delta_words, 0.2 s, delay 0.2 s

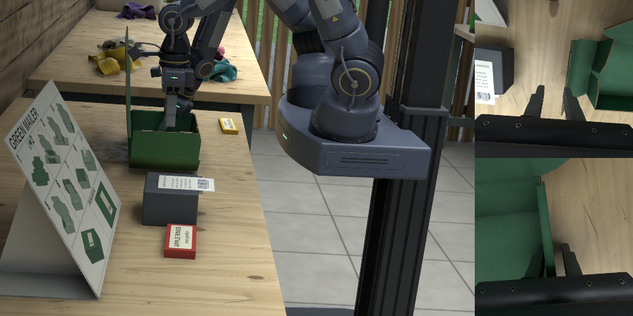R -161 616 2071, -42 91 6, -6 -9 99, 26. L -110 475 1705, 0 100 1, -11 -1 99, 30. Base. Camera 637, 3 31 95, 100 -9 0

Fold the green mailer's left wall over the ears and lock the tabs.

R left 1 down 11 near 1 tipleft 2 L right 2 down 65 near 21 tipaway 0 open 16 B500500500
